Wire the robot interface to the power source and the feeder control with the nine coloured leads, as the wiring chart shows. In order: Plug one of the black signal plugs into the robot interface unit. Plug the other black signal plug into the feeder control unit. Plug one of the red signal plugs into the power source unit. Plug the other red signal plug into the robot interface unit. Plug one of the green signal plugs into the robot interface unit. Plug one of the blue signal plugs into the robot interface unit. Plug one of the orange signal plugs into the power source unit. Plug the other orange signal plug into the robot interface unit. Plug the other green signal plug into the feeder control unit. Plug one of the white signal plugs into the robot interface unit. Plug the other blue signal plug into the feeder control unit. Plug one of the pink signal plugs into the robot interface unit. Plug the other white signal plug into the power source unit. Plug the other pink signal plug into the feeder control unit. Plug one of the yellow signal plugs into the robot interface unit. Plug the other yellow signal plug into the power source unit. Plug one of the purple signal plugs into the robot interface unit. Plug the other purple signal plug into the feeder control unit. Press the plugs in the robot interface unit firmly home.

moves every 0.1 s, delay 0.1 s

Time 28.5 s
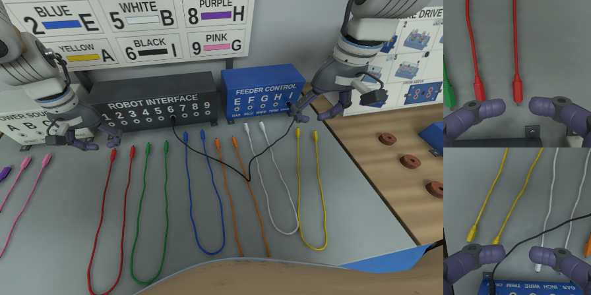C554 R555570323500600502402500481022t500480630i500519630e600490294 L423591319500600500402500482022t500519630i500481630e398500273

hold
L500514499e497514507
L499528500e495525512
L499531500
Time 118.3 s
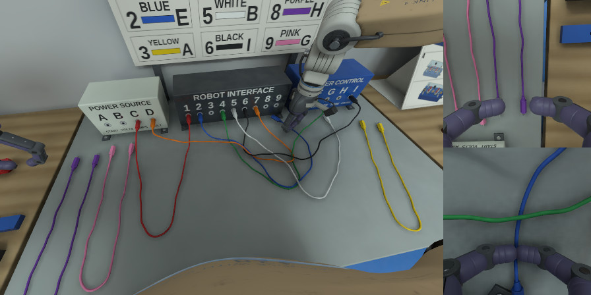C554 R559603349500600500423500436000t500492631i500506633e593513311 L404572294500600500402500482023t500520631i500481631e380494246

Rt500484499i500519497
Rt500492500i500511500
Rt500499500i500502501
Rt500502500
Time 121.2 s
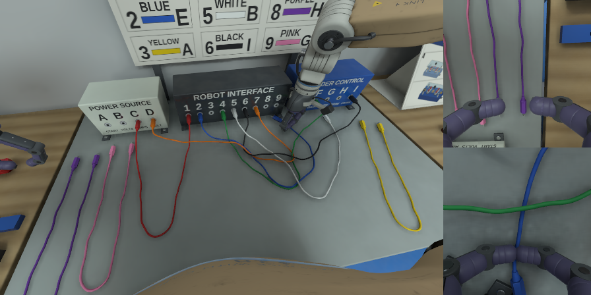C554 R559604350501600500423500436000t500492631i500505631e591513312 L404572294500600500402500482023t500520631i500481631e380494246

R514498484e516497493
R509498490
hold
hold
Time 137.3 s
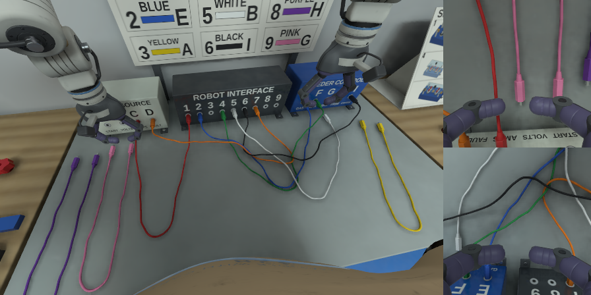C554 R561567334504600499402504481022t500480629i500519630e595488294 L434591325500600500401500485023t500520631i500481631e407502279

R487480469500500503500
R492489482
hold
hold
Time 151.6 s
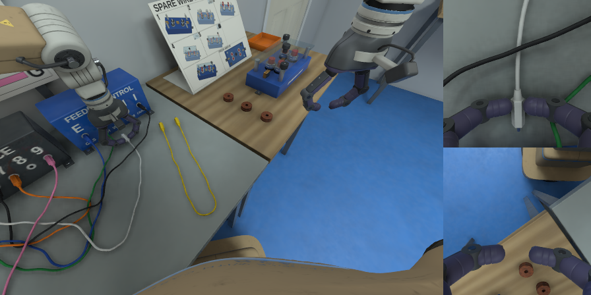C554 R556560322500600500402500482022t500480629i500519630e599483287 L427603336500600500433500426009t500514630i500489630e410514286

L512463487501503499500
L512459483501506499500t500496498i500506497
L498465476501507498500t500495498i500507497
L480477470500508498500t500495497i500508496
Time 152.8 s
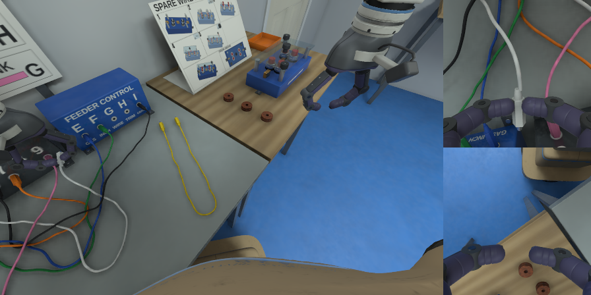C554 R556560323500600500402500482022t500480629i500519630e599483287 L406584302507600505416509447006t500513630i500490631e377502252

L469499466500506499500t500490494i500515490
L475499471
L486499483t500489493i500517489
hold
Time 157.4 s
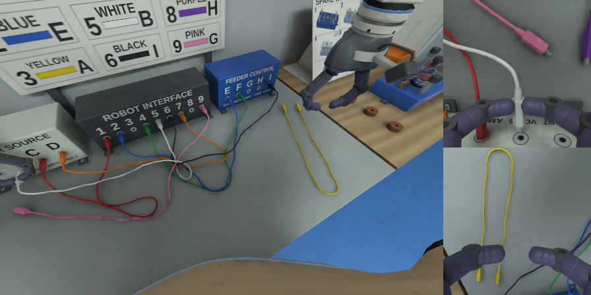C554 R556560323500600500402500482022t500480629i500519630e599483287 L381593296509599504412510454006t500512631i500490631e367512241

hold
hold
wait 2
L500498498
hold
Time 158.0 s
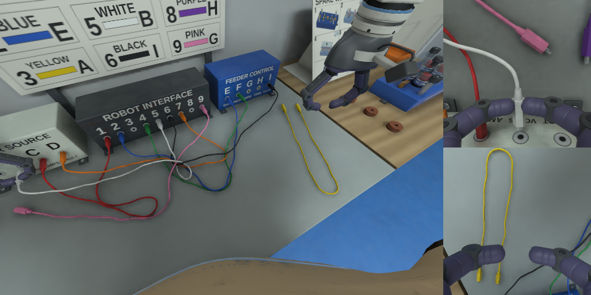C554 R556560323500600500402500482022t500480629i500519630e599483287 L381593296509599505412510453006t500512631i500490631e367512241

hold
hold
L500498502
L498498506
L497498508
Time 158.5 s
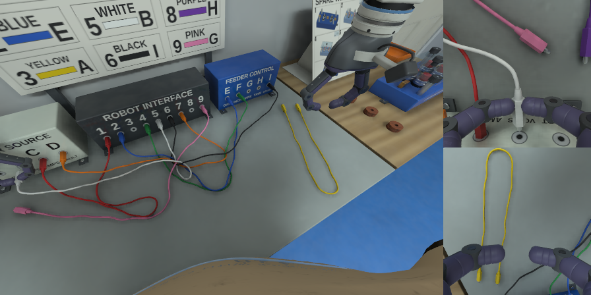C554 R556560323500600500402500482022t500480629i500519630e599483288 L381593296509599505412510453006t500512631i500490631e367512241

L496499508
L496499508
L496498509
L496498508
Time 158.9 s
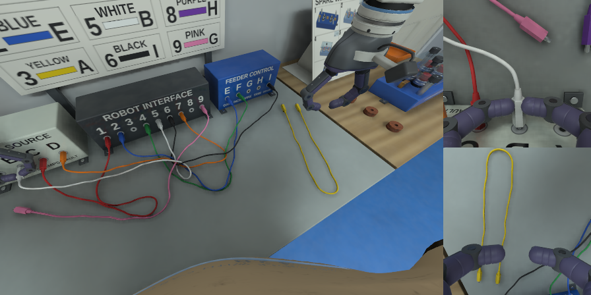C553 R556560323500600500402500482022t500480629i500519630e599483288 L379593300509600504412510453005t500512630i500490631e368512244

hold
hold
hold
L500498501t500486490i500521485
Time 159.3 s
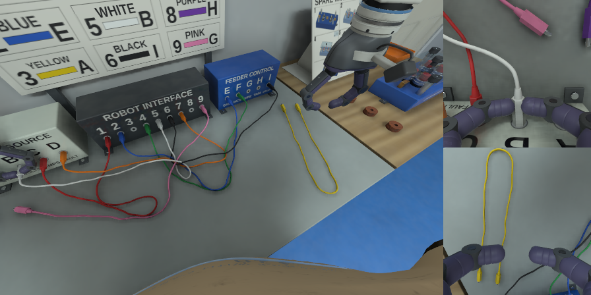C553 R556560323500600500402500482022t500480629i500519630e598483288 L379593301509600504412510453005t500512630i500490631e369511246

L501498499t500495497i500508496
Lt500501500i500499500
L502497497t500503500i500497500
L505491490500499500500t500505500i500495500
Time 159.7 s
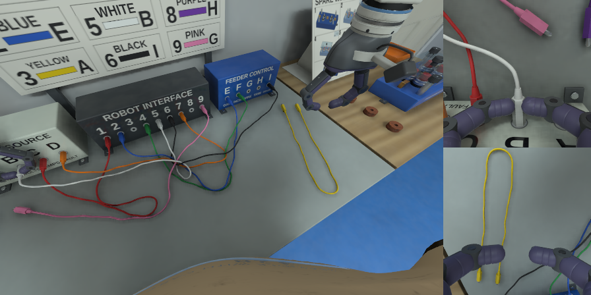C554 R556560323500600500402500482022t500480629i500519630e599483288 L379593301509600505412510453006t500513631i500490631e369512245

L508486482500498500500t500509501i500491500e497495485
L507488482500492501500t500505500i500493500
L505494487499486501500t500502499
L504498491498484501500
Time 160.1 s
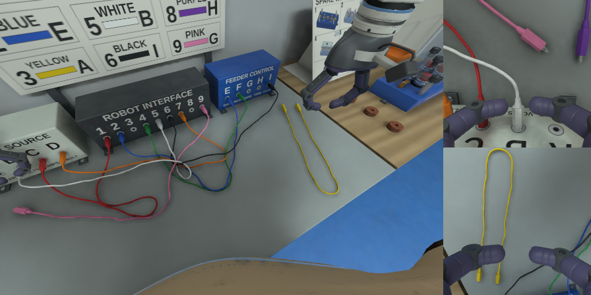C554 R556559323500600500402500482022t500480629i500519630e599483287 L381589295508600505415510449021t500520631i500482631e367510239

L504499491497483501500
L504499491498483501500
L504498491498483501500
L504498491499483501500
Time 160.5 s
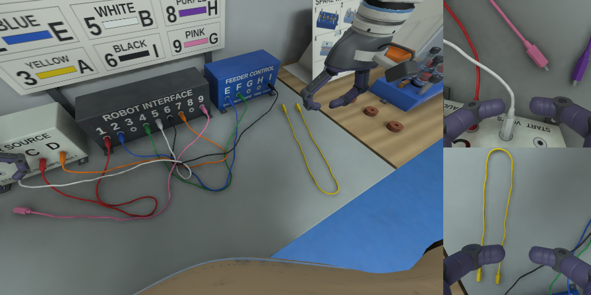C554 R556560323500600500402500482022t500480629i500519630e599483287 L382589292505600504429507430023t500520630i500481631e367511237

L504498491499483501500
L504499491498483501500
L504499491498483501500
L504499491498483501500e501497500
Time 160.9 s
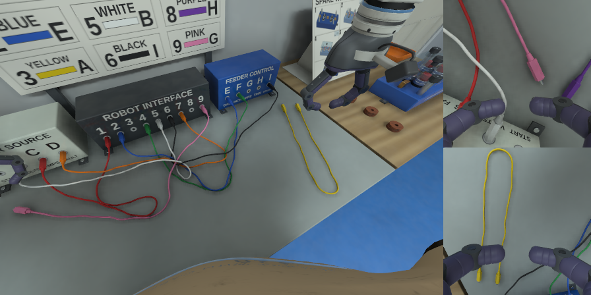C554 R556560323500600500402500482022t500480629i500519630e599483288 L383589289503600503449504414023t500520630i500481631e366512236

L504498491498483501500e500497499
L504498491498483501500e501497500
L504500491499484501500e500498498
L505502489499487501500e499500497
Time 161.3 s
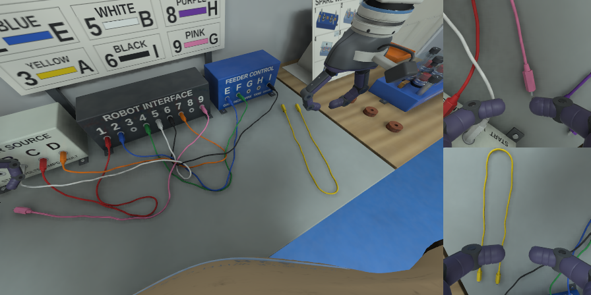C554 R556560323500600500402500482022t500480629i500519630e599483288 L385589285501600501472501404023t500520630i500481631e366512235

L506503486499491500500e498502495
L504502489499495500500
hold
hold
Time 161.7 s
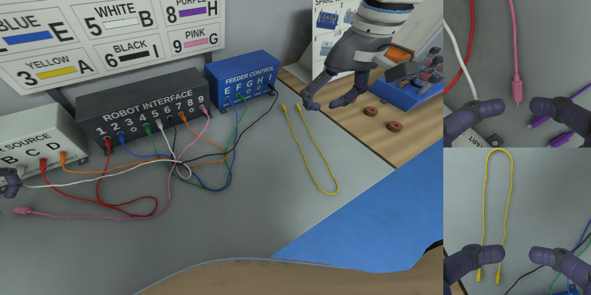C554 R556560323500600500402500482022t500480629i500519630e599483288 L386591281500600500486500401023t500520630i500481631e365512233

hold
L501514500
L501528501
L500531500
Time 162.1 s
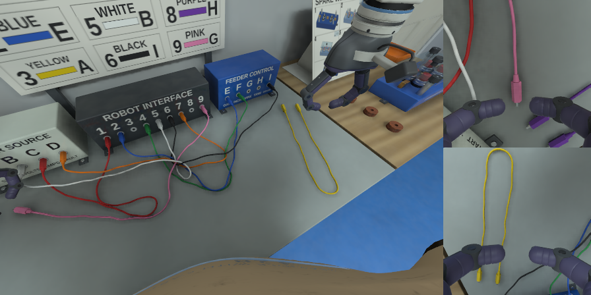C554 R556560323500600500402500482022t500480629i500519630e599483288 L386593281500600500486500401023t500520630i500481631e365513234

L500522500
L501512499501501500500
hold
hold
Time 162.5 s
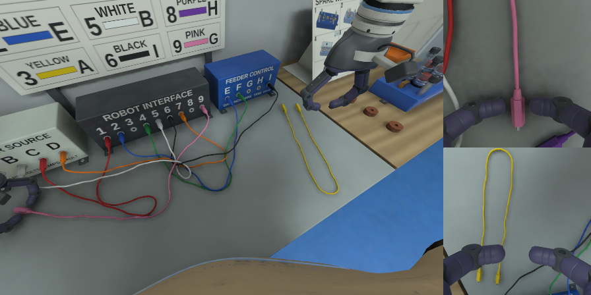C554 R556560323500600500402500482022t500480629i500519630e599483288 L386603281500600500486500401023t500520630i500481631e364517236

hold
Lt500493500i500505500
hold
Li500505500
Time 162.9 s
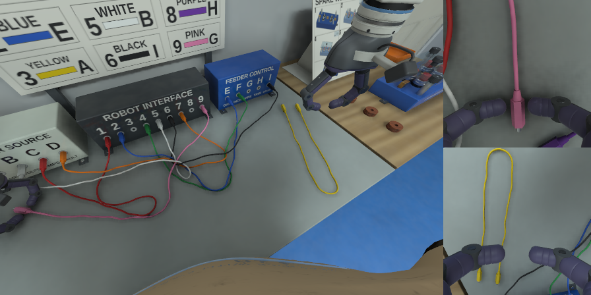C554 R556560323500600500402500482022t500480629i500519630e599483288 L386603281500600500485500401017t500516630i500483631e364518235

Lt500497500i500505500
Li500505500
Lt500502500i500501500
L500497499t500498498i500506497
L500484499
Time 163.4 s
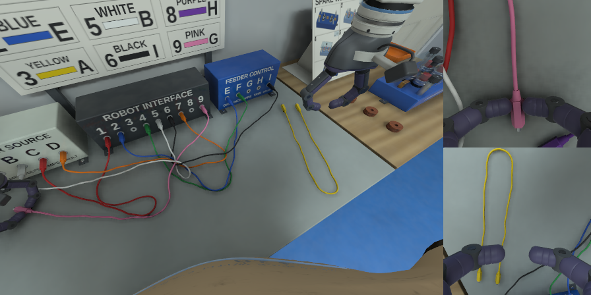C554 R556560323500600500402500482022t500480629i500519630e599483288 L386603281500600500485500401010t500514630i500487631e364517235

L501468499e505484498
L505455502499505501500t500497499i500505498
L512452507498511501500t500496498i500506497
L526467518497514501500i500507497e523466528
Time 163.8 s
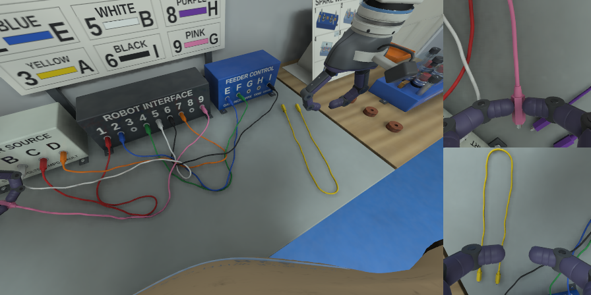C554 R556560323500600500402500482022t500480629i500519630e599483288 L387590282499600500481500402007t500513630i500489630e366512234

L539485529497514501500t500495497i500508496e531468544
L545497533497514501500
L548499534497514501500t500493497i500509495
L547500534498514500500
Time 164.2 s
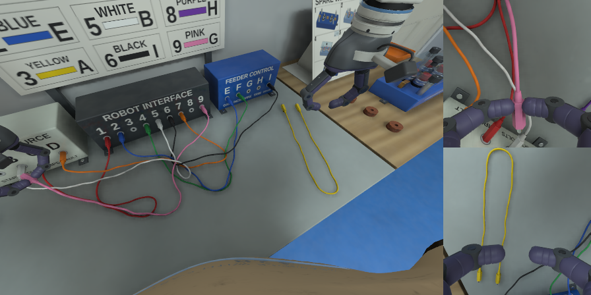C554 R556560323500600500402500482022t500480629i500519630e599483287 L402584293497600496461495408006t500513630i500490630e377500249

L548500534498514500500t500493496i500511494
L547499534498515500500
L546499533499514500500t500492495i500513492e550497536
L542500530499510500500
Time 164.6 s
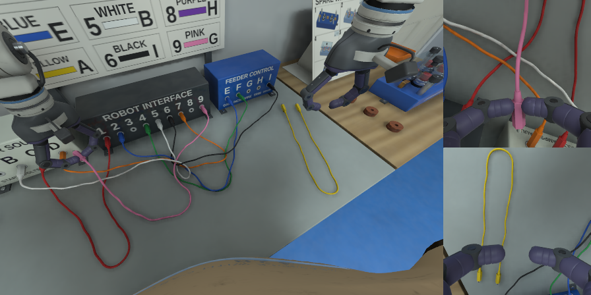C554 R556560323500600500402500482022t500480629i500519630e599483287 L422584308494600492443490418006t500512630i500489630e394497268

L533499523500505500500t500490494i500515491
L520499513501503500500
L507499504i500516490
hold
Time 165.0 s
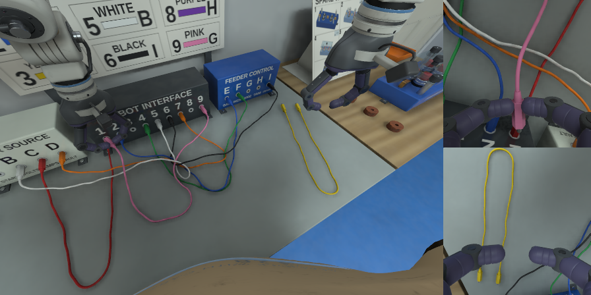C554 R556560322500600500402500482022t500480629i500519630e598483287 L433584316493599492437489423006t500512630i500489630e409497277

L499499499t500489493i500518489
hold
Lt500488492i500519487 B502494495
B505483485
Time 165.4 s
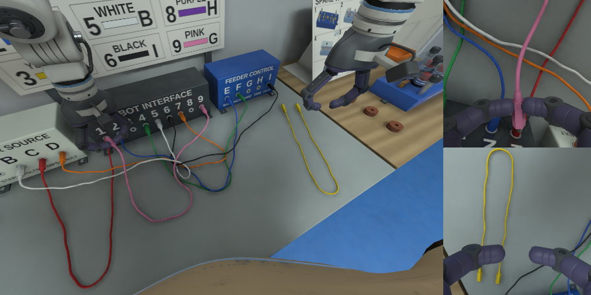C554 R556560322500600500402500482022t500480629i500519630e599483287 L433584317493600493437490423006t500512630i500490631e410497277

Lt500487491i500520486 B508471475
B511460465
Lt500486490i500521484 B514449456
B515442450
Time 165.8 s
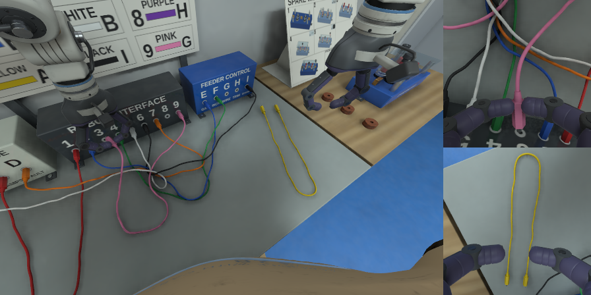C554 R556560323500600500402500482022t500480629i500519630e596483288 L434584317494600493437490423006t500512630i500490631e408497275

Lt500485489i500523483 B516438446
B516437445
B516437446
Lt500484489i500524482 B516439448
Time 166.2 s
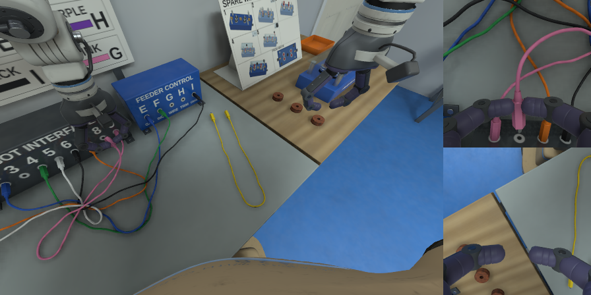C554 R556560322500600500402500482022t500480629i500519630e594483287 L433584316493600493437490423006t500512630i500490631e406497273

Lt500483488i500525481 B514446453
B512453459
Lt500483487i500526479 B510464469
B507477480
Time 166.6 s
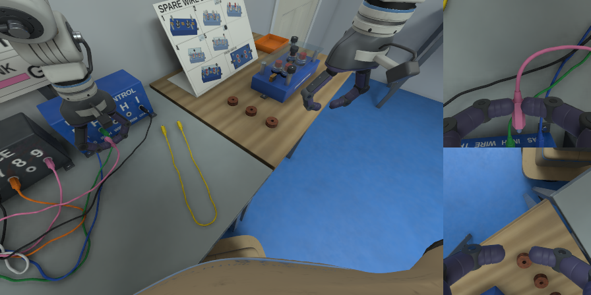C554 R556560322500600500402500482022t500480629i500519630e595483287 L433584316493599492437490423006t500512630i500490631e406497274

B503489490
hold
hold
hold
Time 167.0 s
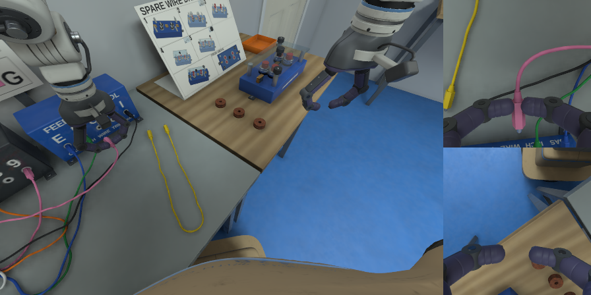C554 R555559322500600500402500482022t500480629i500519630e598483287 L433584316493600493437490423006t500512630i500490631e409497277

hold
L492505512
L482512524
L474517531
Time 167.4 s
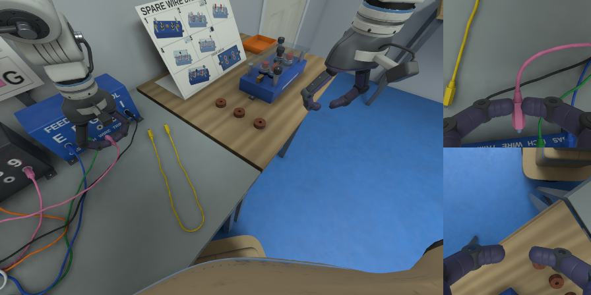C554 R556560323500600500402500482022t500480629i500519630e598483287 L431586320493599492437490423006t500512630i500490631e410498278

L470517532
L474513525
L480508516
L489503507
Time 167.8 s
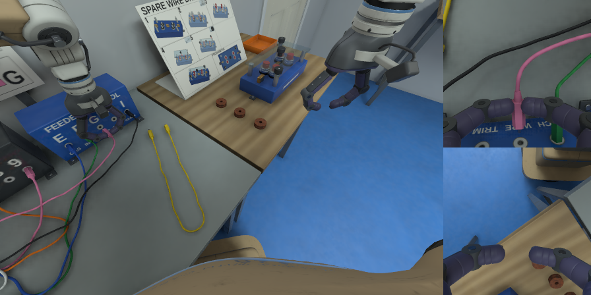C554 R556560322500600500402500482022t500480629i500519630e599483287 L420592332494599492437490423006t500512630i500490631e414505284

hold
L499499499
hold
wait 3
L501499499
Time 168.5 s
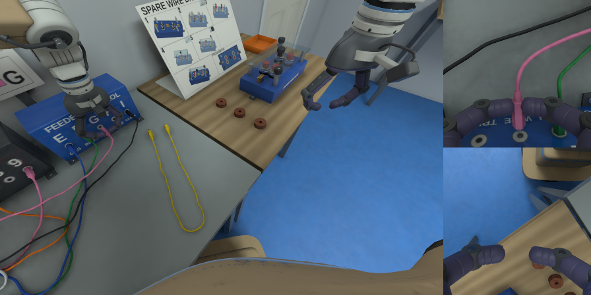C554 R556560322500600500402500482022t500480629i500519630e599483287 L418593333493600493437490423006t500512630i500490631e415507285

hold
hold
hold
L497500498
L495500499
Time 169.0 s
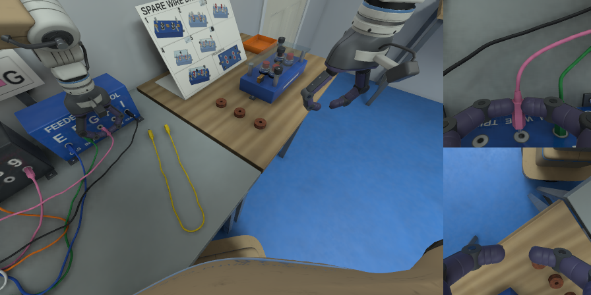C554 R556560322500600500402500482022t500480629i500519630e599483287 L419593333493599493437490423006t500512630i500490631e415507285

L493500501
L494499502
L497498501
hold
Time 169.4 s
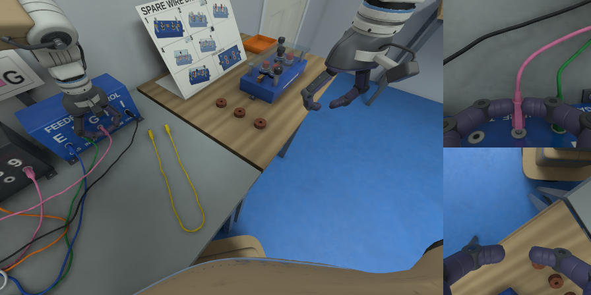C554 R556560322500600500402500482022t500480629i500519630e599483287 L417593334494600492437490423006t500512630i500490631e415508285

L498499500
hold
hold
L496499501
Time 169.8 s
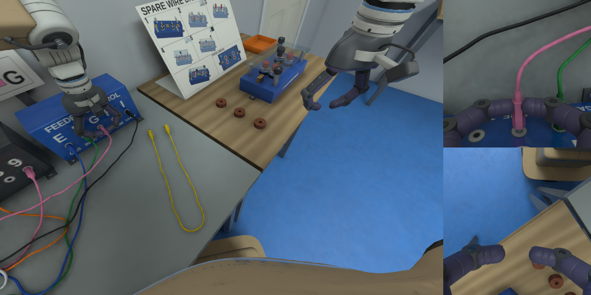C554 R556560322500600500402500482022t500480629i500519630e598483287 L416593335493599492437490423005t500512630i500490631e415508285

L493499503
L492499504
L491499504
L492499504
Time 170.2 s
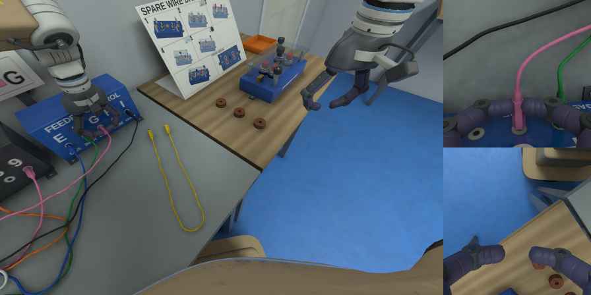C554 R556560323500600500402500482022t500480629i500519630e598483288 L415593335494599492437490423005t500512630i500490630e415509286

hold
hold
L497499499t500486490i500521485
L499499498t500495497i500508496
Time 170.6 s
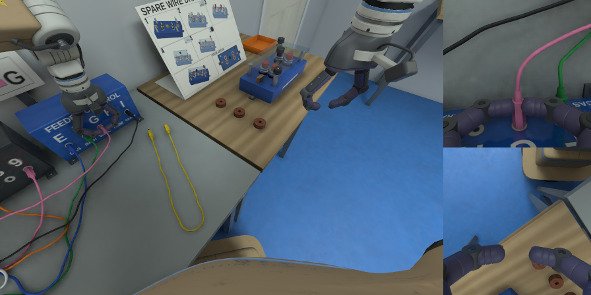C553 R556560323500600500402500482022t500480629i500519630e598483288 L415593336494599492437490423005t500512630i500490630e416510287

Lt500501500i500499500
R499498498 L500497497t500503500i500497500
L504485495t500505500i500495500
L512474494500501499500t500508500i500491500
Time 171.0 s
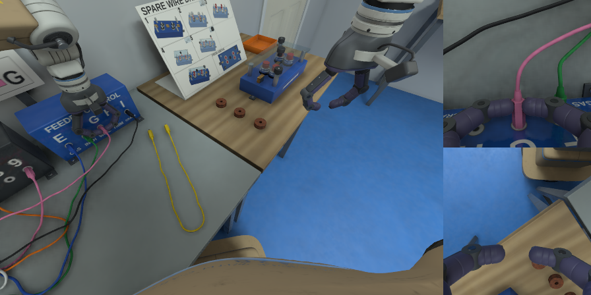C554 R556560323500600500402500482022t500480629i500519630e598483287 L415593336493599493437490423008t500513630i500489631e416509286

L524476496500506499500t500505500i500493500
L535485499501512498500i500496500
L540493503502515497500
L540498505503516497500
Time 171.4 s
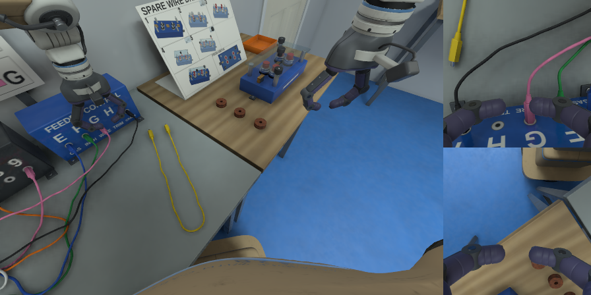C554 R556559322500600500402500482022t500480629i500519630e599483287 L424585335494600494430492429022t500520630i500481631e420503284

L540500506503517496500
L538502506502516496500
L528512504502513497500
L517520502502509498500
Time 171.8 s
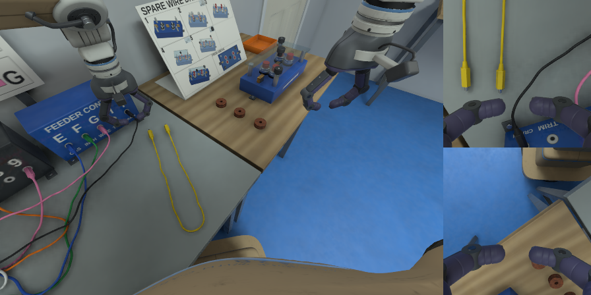C554 R556560322500600500402500482022t500480629i500519630e598483287 L441585338498600498415497447022t500520630i500481631e427503285

L507516500501505498500
hold
hold
hold
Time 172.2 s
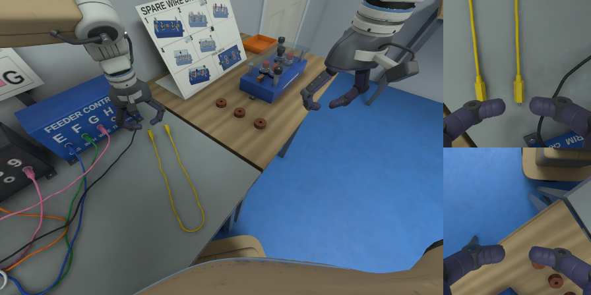C554 R556560322500600500402500482022t500480629i500519630e598483287 L446591339500600500411500455022t500520630i500481631e428507287

L499499498
L499502498
L498514498500501500500
L497527498
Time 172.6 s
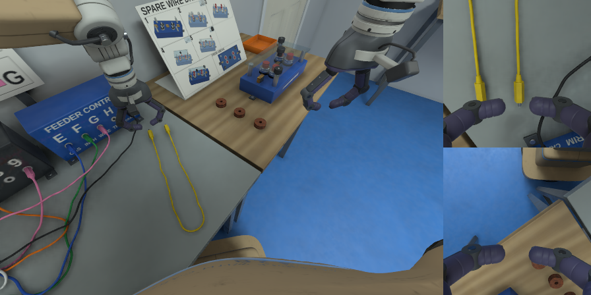C554 R556560322500600500402500482022t500480629i500519630e598483287 L446592339500600500411500455022t500520630i500481631e427507287

L498530498
L499524498
L499512498
hold
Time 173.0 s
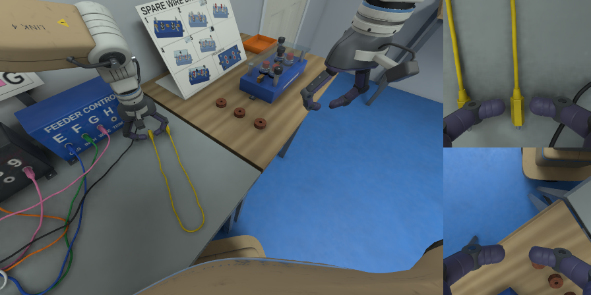C554 R556560322500600500402500482022t500480629i500519630e598483287 L445603339500600499411500455022t500520630i500481631e426513289

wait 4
L499498499
hold
L499499499
hold
hold
Lt500493500i500505500
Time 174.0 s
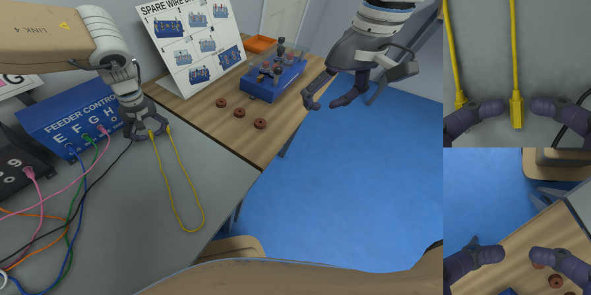C554 R556560322500600500402500482022t500480629i500519630e598483287 L445603339500600500411500455022t500520630i500481631e425514289

hold
Li500505500
Lt500497500i500505500
Lt500501500i500505500
Lt500495496i500511494
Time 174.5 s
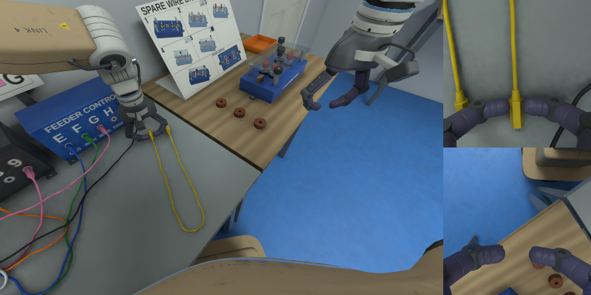C554 R556560322500600500402500482022t500480629i500519630e598483287 L445603339500600500411500455011t500513630i500486631e425514289

Lt500487491i500521486
Lt500483489i500524482
L499497498t500486492i500520487
L499485498t500486491i500521486
